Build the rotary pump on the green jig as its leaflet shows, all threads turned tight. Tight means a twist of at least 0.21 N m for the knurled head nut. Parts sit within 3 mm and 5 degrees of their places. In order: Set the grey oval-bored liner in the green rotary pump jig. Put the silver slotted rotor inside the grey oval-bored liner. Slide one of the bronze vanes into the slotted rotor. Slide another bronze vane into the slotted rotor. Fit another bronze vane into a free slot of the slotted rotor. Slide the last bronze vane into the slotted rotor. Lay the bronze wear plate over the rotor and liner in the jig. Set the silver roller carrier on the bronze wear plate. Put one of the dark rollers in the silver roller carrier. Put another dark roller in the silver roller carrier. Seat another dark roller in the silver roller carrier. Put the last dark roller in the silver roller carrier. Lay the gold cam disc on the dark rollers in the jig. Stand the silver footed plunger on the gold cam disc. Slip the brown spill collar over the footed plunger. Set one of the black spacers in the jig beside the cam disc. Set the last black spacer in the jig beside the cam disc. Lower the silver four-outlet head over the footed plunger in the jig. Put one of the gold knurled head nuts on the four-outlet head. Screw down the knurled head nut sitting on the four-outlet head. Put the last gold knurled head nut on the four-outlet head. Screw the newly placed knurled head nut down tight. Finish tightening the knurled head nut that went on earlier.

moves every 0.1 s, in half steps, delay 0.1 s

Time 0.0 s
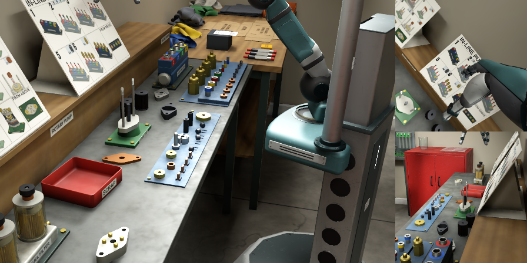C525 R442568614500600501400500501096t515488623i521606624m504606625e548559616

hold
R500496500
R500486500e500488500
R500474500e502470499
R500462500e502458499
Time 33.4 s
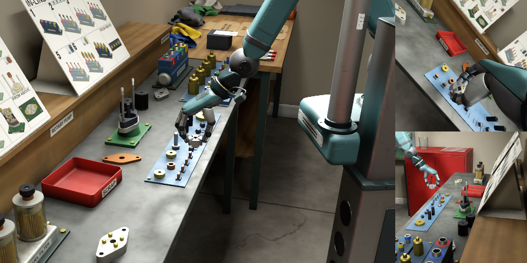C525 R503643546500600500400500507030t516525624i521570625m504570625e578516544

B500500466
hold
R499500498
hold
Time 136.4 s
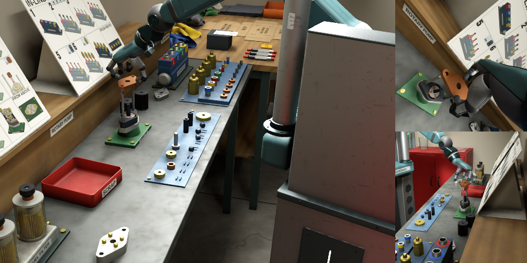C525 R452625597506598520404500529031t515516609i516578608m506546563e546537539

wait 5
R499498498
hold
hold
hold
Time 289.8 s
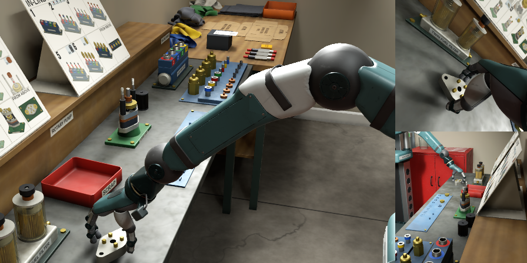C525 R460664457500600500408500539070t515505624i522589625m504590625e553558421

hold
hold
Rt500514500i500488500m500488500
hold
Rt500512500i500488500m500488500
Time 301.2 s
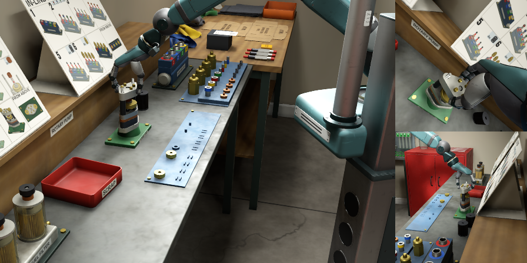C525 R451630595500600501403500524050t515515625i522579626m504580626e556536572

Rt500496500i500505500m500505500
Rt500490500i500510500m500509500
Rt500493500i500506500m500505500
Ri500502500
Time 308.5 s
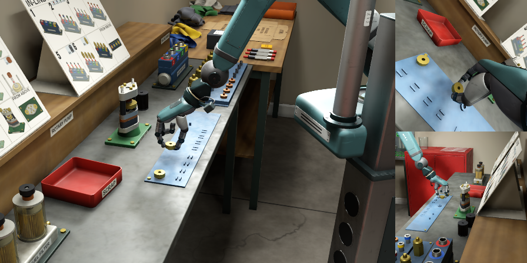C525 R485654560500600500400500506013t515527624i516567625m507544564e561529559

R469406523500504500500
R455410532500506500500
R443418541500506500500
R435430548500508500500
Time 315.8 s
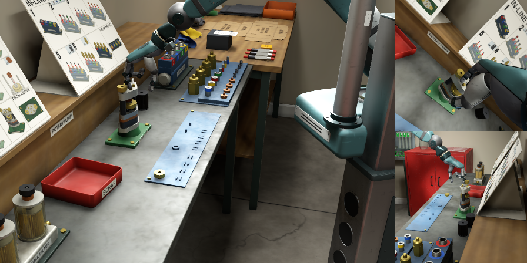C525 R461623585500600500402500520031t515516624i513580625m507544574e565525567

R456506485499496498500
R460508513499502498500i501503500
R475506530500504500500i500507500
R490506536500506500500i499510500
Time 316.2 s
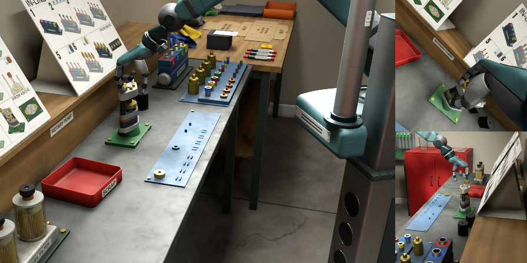C525 R455624579500600500401500516025t515516624i516569625m507544574e561529565

R504504543500508500500i498512501
R516502548500508500500i496510501
R534500538500506500500
R547494518500504500500i497494500
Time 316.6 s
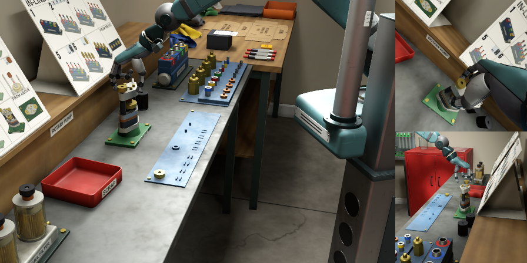C525 R454624585500600500402500519034t515516624i516587625m507544574e560531568

R544494485500500500500i499492500
R531498462500496500500i500492500
R499500452500492500500i501494500
R471500458499492498500i501496500
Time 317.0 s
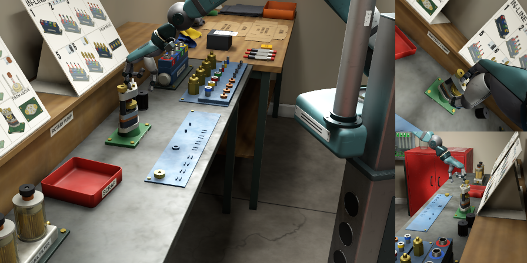C525 R462624584499600500402499520030t515516624i513579625m507544574e565525567

R472500475499494498500i501500500
R488500493500498500500i501502500
hold
hold
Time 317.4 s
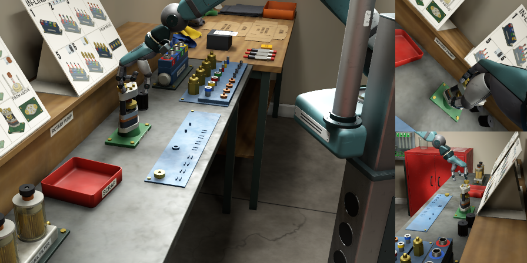C525 R458624578500600500401500516029t515516624i515576625m507544574e563527565

R484504511500502500500
R471506523
R475506530500504500500
R490504536500506500500i498507501
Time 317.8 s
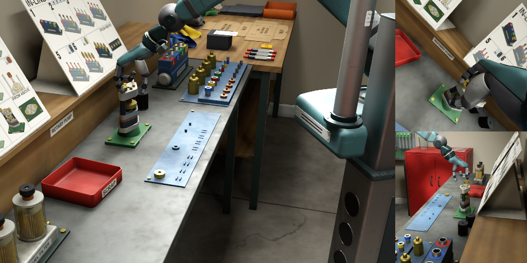C525 R455624579500600500401500516026t515516624i517572625m507544574e561529565

R504502543500508500500i498509501
R519502545500508500500
R536498531500506500500i497496499
R546494514i498492499
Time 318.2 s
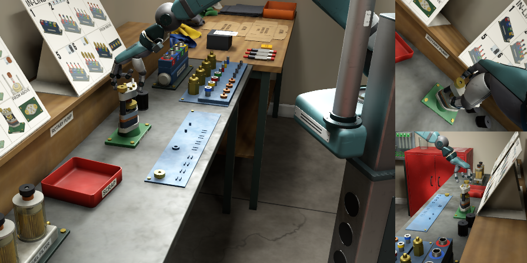C525 R454624586500600500402500520034t515516624i516586626m507544574e560530568

R543494484500500500500i499490500
R531498462500494500500i500492500
R499500454499492498500i501495500
R469500463499492498500i501499500
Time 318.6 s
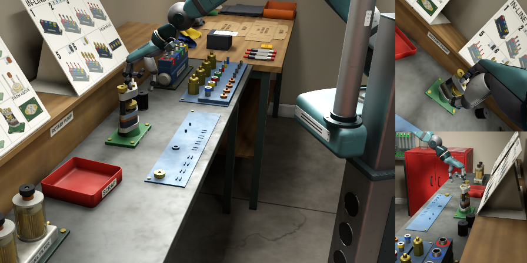C525 R462623584499600500402499520029t515516624i514577625m507544574e565525567

R457504489i501501500
R460508513500502500500
R475506528i500507501
R488504537500506500500i498511501
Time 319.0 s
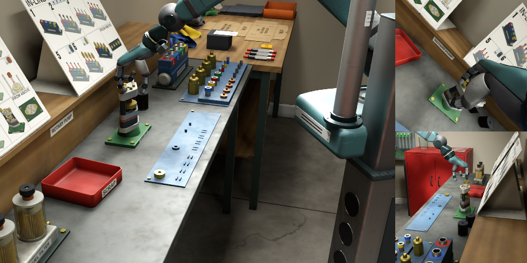C525 R455624579500600500401500516025t515516624i517568624m507544574e561529566

R501504541500506500500i497514502
R516504548500508500500i495511500
R536500538500508500500
R547492518i497495500
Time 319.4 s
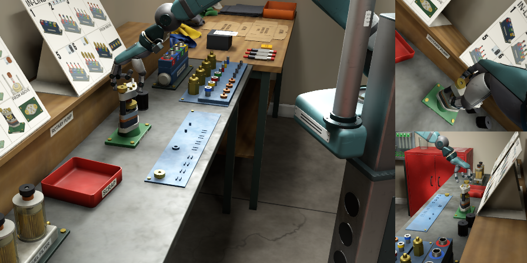C525 R454624585500600500402500519034t515516624i516587626m507544574e560531568

R544492485500500500500i499493500
R529498463500494500500i500494500
R498500455499492498500i502495500
R468502459499492498500
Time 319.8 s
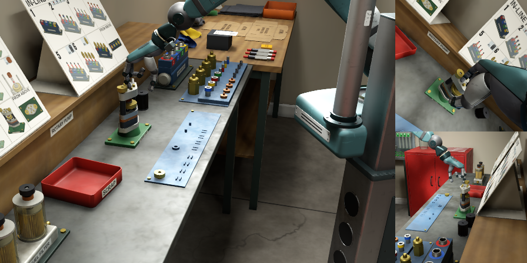C525 R462623584499600500402499520031t515516624i513580625m507544574e565525567

R456506485
R460508513500502500500
R475504530i500506501
R488504537500506500500i499509501
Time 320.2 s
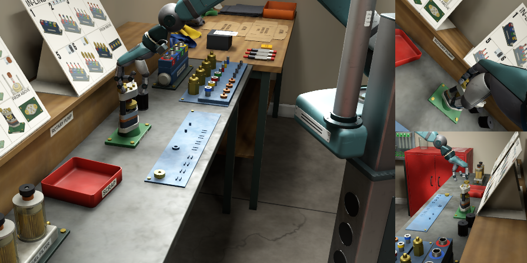C525 R455624579500600500401500516026t515516624i517570625m507544574e561529565

R502504543500506500500i498511501
R516504548500508500500i497509500
R536498538500508500500i497499499
R547494518i497494500
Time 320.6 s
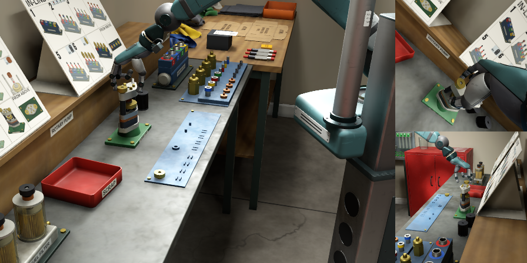C525 R454624585500600500402500519034t515516624i517586626m507544574e560531568

R544494485500500500500i498491500
R531496462500494500500i499491500
R499498454500492500500i500493500
R470500461500492500500i501496500
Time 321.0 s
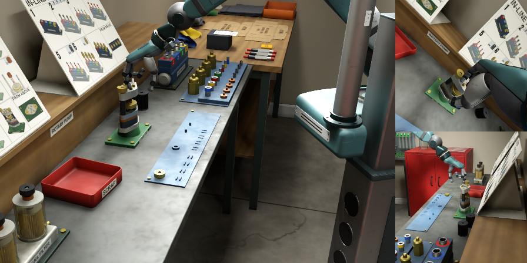C525 R462623584500600500402500520030t515516624i513579625m507544574e565525567

R457506487i502500500
R460508513500500500500
R475506528500504500500i500508501
R487506535500506500500i498511501
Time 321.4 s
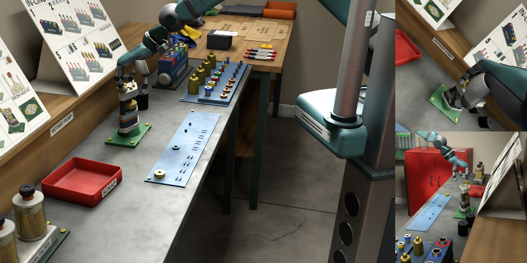C525 R455624579500600501401500516025t515516624i517569624m507544574e561529565

R497504532i498512501
R504504528i497510500
R507502519i497501500
Ri497497500
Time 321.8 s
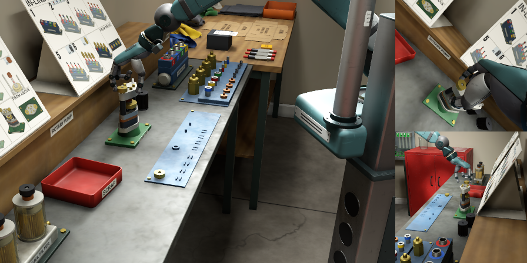C525 R453624583500600500402500518033t515516624i517584626m507544574e559531567

R503500503i497494500
Ri498492500
Ri499491499
Ri500490499
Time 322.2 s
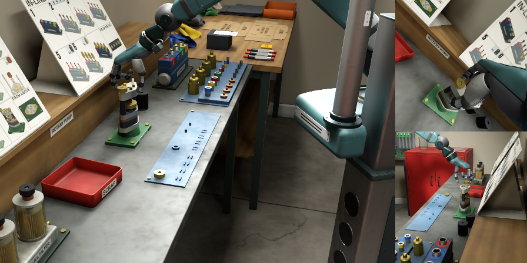C525 R453624584500600500402500518033t515516624i514585626m507544574e559531567

Ri501489499
Ri501488500
Ri502487500
Ri502486499
Ri502485499
R500498500i502484499
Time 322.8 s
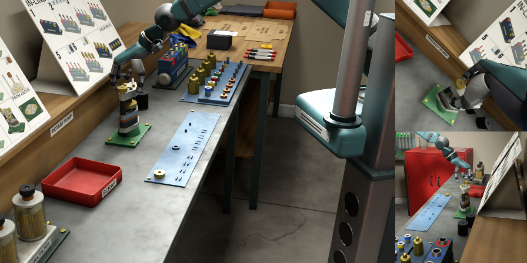C525 R453624584499600500402499519032t515516624i514583625m507544574e559531567

R486494502i502484498
R480484502i502484498
R487470499
R504454493500500500500t500501500i500497500
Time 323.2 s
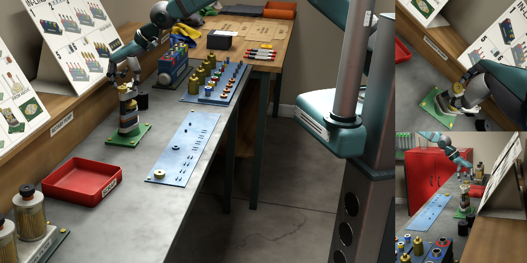C525 R449623584500600500402500519026t515516624i516570624m507544574e558533567

R515442479500496500500t500503500i499506501
R523454458500494500500i499507501
R535486434500490500500i500505501
R544522421500488500500
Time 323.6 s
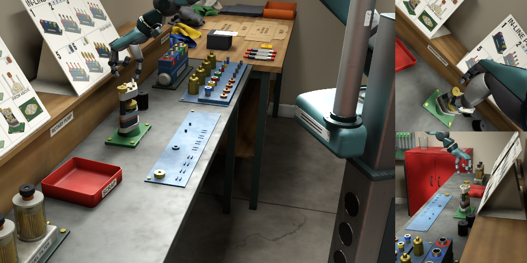C525 R453613578500600500401500516025t515518624i515573625m507544574e562528565

R545544417500486500500i500501500
R543554419499486498500
R542556420499486498500
R542556420500486500500
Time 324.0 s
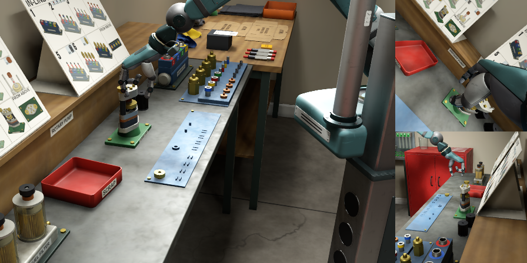C525 R463622562500600501400500506025t516519624i515575625m507544574e567523559

R542556420500486500500
R542556421500486500500
R541560424499486498500
R537566427499488498500
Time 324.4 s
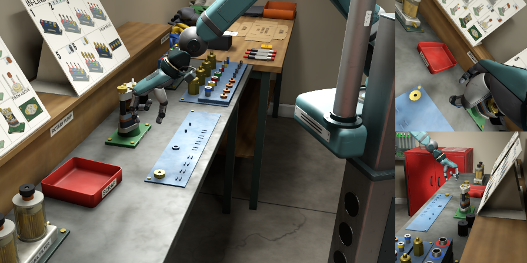C525 R472634546500600501400500495025t516519624i515575625m507544574e567523554

R533572434498488501500
R528574446498490501500
R521570463500492500500
R512560476
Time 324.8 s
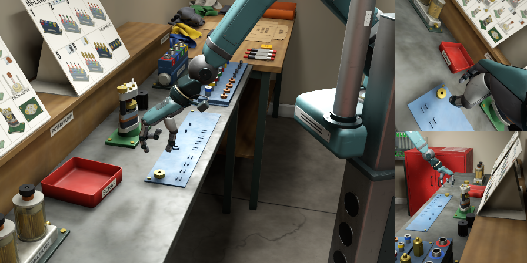C525 R478649534500600500401500487025t516519624i515575625m507544574e562527548

R504544486
R502528493
R502514499500500500500
hold
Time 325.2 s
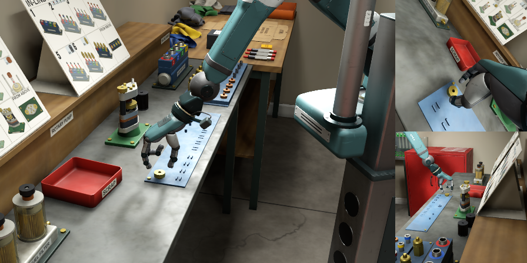C525 R479658531500600500401500486025t516519624i515575625m507544574e558532546

hold
R500498500
R500502500
R500512500
R500518500
R500520500
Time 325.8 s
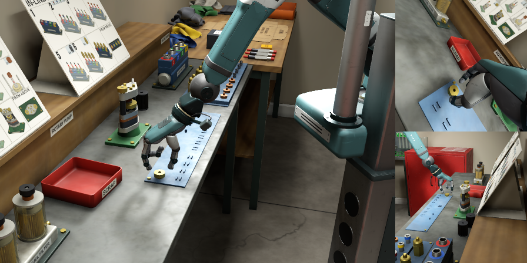C525 R479659531500600500401500486025t516519624i515575625m507544574e557534546

R500520500
R500516500
R500510500
hold
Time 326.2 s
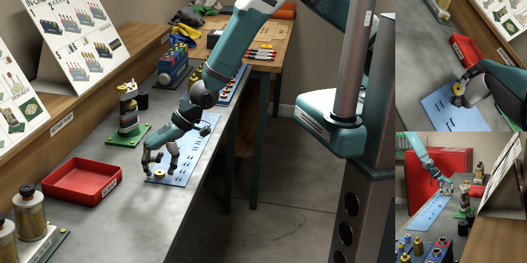C525 R479663531500600500401500486025t516519624i515574625m507544574e555536546

hold
Rt500501500i500499500
Rt500506500i501495500m500500499
Rt500510499i501490499m500500497
Rt500513498i501487498
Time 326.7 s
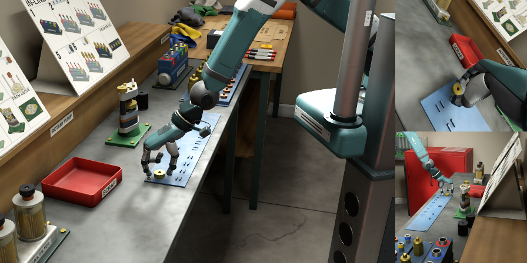C525 R479663531499600500401499486021t516522624i515573625m507544573e554536546

Rt500508499i500491499m500500497
Rt501509498i501491498m500500497
Rm500500497
Rt501511498i502490498m500500497
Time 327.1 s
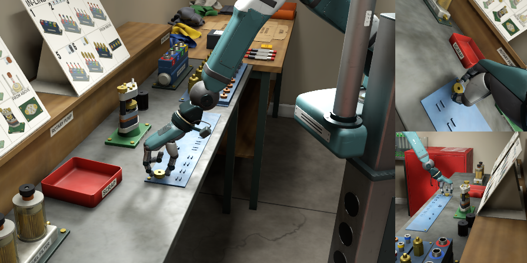C525 R479663531500600500401500486013t516527624i516567625m507544569e554536546

Rm500500497
R500500500i501489498m500500497
R500496500m500500497
R500492500
